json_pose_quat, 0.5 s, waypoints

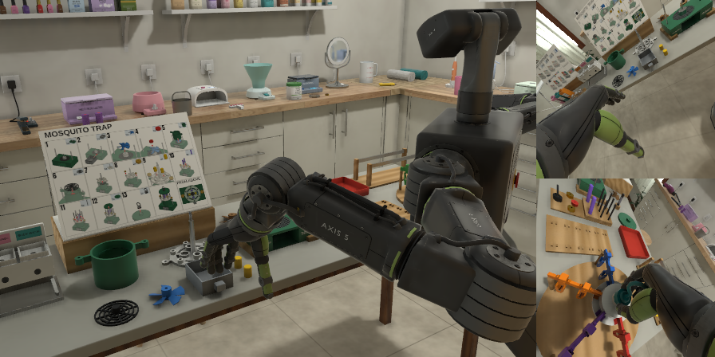R 172 -636 125, -1 0 -100, 94 34 -1, 26, tips 15 27 124, 20 69 125, 4 68 125, -12 64 121, -27 66 109. L 287 451 219, 0 0 -100, -94 35 0, 96, tips 15 12 123, 21 -106 124, 4 -106 125, -13 -107 122, -28 -104 102. Base. Camera -113 1055 646, 47 -82 -33, -87 -49 -2
{"right": {"position": [0.172, -0.636, 0.125], "rotation": [0.005, -0.574, -0.819, 0.005], "gripper": 0.026, "thumb": [0.015, 0.027, 0.124], "index": [0.020, 0.069, 0.125], "middle": [0.004, 0.068, 0.125], "ring": [-0.012, 0.064, 0.121], "little": [-0.027, 0.066, 0.109]}, "left": {"position": [0.287, 0.451, 0.219], "rotation": [0.001, 0.572, -0.820, 0.001], "gripper": 0.096, "thumb": [0.015, 0.012, 0.123], "index": [0.021, -0.106, 0.124], "middle": [0.004, -0.106, 0.125], "ring": [-0.013, -0.107, 0.122], "little": [-0.028, -0.104, 0.102]}, "base": [0.000, 0.000, 0.000]}

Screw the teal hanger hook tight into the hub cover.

{"right": {"rotation": [-0.001, -0.832, -0.555, 0.004], "gripper": 0.012, "thumb": [0.019, 0.057, 0.112], "index": [0.020, 0.050, 0.120], "middle": [0.004, 0.061, 0.122]}, "left": {"position": [0.288, 0.451, 0.219], "rotation": [0.003, 0.572, -0.820, 0.001]}}
